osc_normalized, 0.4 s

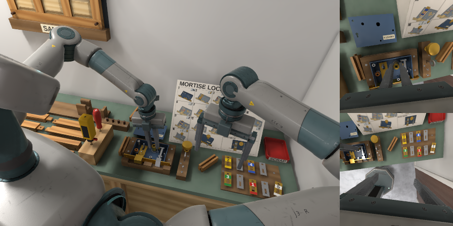R 446 -273 269, 0 0 -100, 0 -100 0, 128. L 534 14 69, 3 -14 -99, 28 -95 15, 20. Base. Camera -41 -332 805, 69 34 -64, 47 -88 5

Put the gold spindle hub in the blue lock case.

[0.000, 0.000, 0.000, 0.000, 0.000, 0.000, -1.00, -0.002, 0.002, -0.022, 0.011, 0.001, 0.000, 0.80, 0.000, 0.000, 0.000]
